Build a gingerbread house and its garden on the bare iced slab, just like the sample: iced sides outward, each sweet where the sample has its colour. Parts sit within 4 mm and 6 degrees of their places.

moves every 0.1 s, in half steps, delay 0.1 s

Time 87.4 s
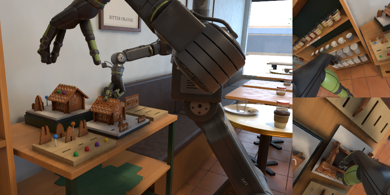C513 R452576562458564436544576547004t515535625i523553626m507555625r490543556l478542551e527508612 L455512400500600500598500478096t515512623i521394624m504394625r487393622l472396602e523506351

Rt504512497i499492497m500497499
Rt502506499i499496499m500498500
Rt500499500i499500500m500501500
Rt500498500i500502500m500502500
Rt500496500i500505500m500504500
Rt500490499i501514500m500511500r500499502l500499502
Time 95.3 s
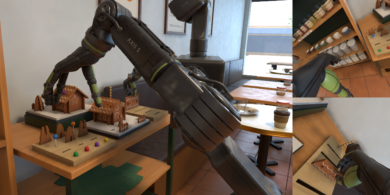C513 R481582626521593529417501556018t515530624i524564625m507562626r490540566l478539559e565533615 L455538400500600500598500478096t515512623i521394624m504394625r487393622l472396602e524531351

R500524500500500500500t500504500i500496500m500494500
R500516500t500504500i500496500m500495500
R500510500t500504500i500496500m500495500
Rt500504500i500496500m500494500
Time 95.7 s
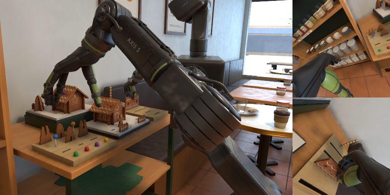C513 R481587626521593529417501556008t515534624i524559625m507556626r490540566l478539559e565533615 L455538400500600500598500478096t515512623i521394624m504394625r487393622l472396602e524531351

Rt500502500i500495500m500499500
Rt500499500i500495500
Ri500495500
Rt500504499i499500500m499497499
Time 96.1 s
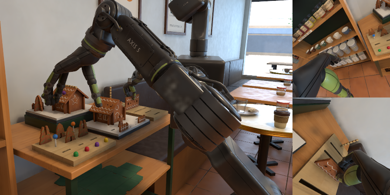C513 R481587626521593529417501556007t515533625i524554626m507555626r490540566l478539559e565533615 L455538400500600500598500478096t515512623i521394624m504394625r487393622l472396602e524531351

Rt500510498i499499499m499495498r500500499l501500499
Rt501514496i499497498m499494497r500500497l501500497
hold
Ri499495498m500493497r500500497
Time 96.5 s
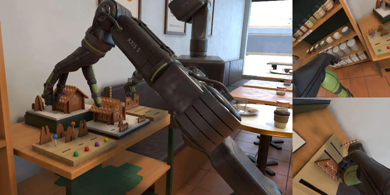C513 R481587626521593529417501556004t515536624i524555625m506554626r490540563l479539557e565533615 L455538400500600500598500478096t515512623i521394624m504394625r487393622l472396602e524531351

Rr500500497l501500498
Rl501501498
hold
Rt501511497r500500497l500500498
R500488500
R500470500l500500498
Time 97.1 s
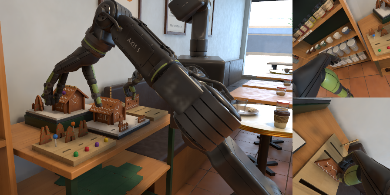C513 R481586626521593529417501556004t515536625i524555625m507554626r490540559l479540554e565533615 L455538400500600500598500478096t515512623i521394624m504394625r487393622l472396602e524531351

R500444500r500501498l500501498
R497418499
R497396499
R498380501r499501499l500501499
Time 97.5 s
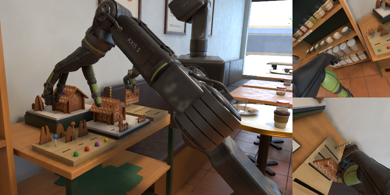C513 R480569626520594529417501556004t515536625i524555625m507554626r490541558l479540552e565532616 L455538400500600500598500478096t515512623i521394624m504394625r487393622l472396602e524531351

R501380502
R500394500
R500416500r500501499
R500440500e482478500 Le501500502
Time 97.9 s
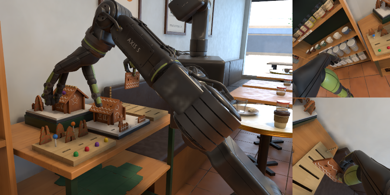C513 R481546626520594528417501556004t515536625i524555625m507554626r490541557l478541551e559528616 L455538400500600500598500478096t515512623i521394624m504394625r487393622l472396602e524531351

R498464501
hold
R500498500
hold
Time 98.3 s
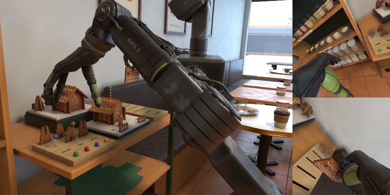C513 R480542626521594528417502556004t515536625i524555625m507554626r490542556l478541551e558526616 L455538400500600500598500478096t515512623i521394624m504394625r487393622l472396602e524531351

hold
B499501504
B495502517
B491504534
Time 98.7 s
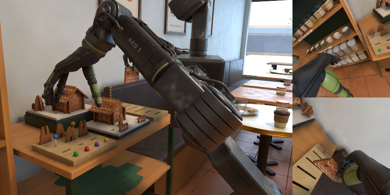C513 R478542624520594528416502554004t515536625i524555625m507554626r490542556l478541551e556526615 L457538398501600499598499480096t515512623i521394624m504394625r487393622l472396602e527531350

B486507549
B483508559
B482509564
B482508563
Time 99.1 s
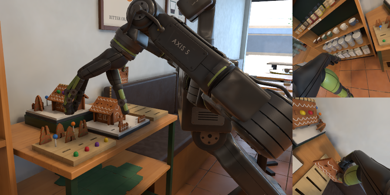C513 R461542604515594531408502539004t515536625i524555625m507554626r490542556l478541551e539526610 L480538378500600500600500498096t515512623i521394624m504394625r487393622l472396602e556531343

B483508558
B487506547
B491504532
B496502515
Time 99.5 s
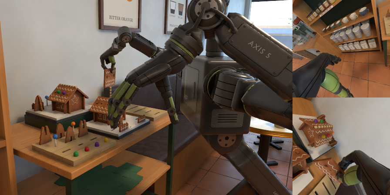C513 R450541586510594533403501525004t515536625i524555625m507554626r490542556l478541551e526526603 L501538364500600500599500512096t515512623i521394624m504394625r487393622l472396602e582531341

hold
hold
hold
hold
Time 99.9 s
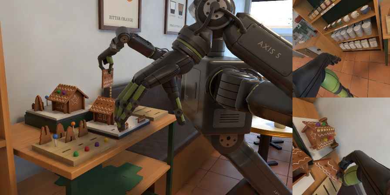C513 R449542586510594533403502524004t515536625i524555625m507554626r490542556l478541551e525526602 L501538364501600500599500513096t515512623i521394624m504394625r487393622l472396602e583531341

hold
R516496514495500503500
R530500534487502506500
R546520562467506514500i499496499m499493496r500501499
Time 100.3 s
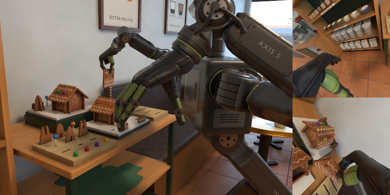C513 R452542589508595529403501525004t515536625i524555625m507554626r490542556l478541551e530528604 L501538364500600500599500513096t515512623i521394624m504394625r487393622l472396602e583531341

R558542583446508522500
R563552587435510527500
R558552583434510530500e622576485
R552550575434510530500e592580475
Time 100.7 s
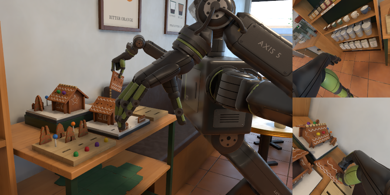C513 R465553605489598485406495533004t515536625i524555626m507553625r490543556l478541551e558543604 L502537365500600500599500513096t515512623i521394624m504394625r487393622l472396602e583531341

R548552570432510529500e570576470
R546556571432512529500e549570469
R549558572434512528500e530566470
R551562573435510527500e510566471
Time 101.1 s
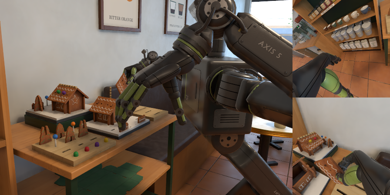C513 R475565619466573441410494544004t515536625i524555626m507553625r490543556l478541551e570559598 L502538364500600500599500513096t515512623i521394624m504394625r487393622l472396602e583531341

R550568571439510525500e490560476
R544568563451508522500
R536562551465506515500
R521552530481504507500
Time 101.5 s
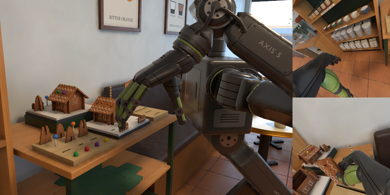C513 R485579632452539422414497551004t515536625i524555626m507553625r490543556l478541551e566569594 L502538365500600500599500513096t515512623i521394624m504394625r487393622l472396602e583531341

R507538510
R503520501
hold
hold
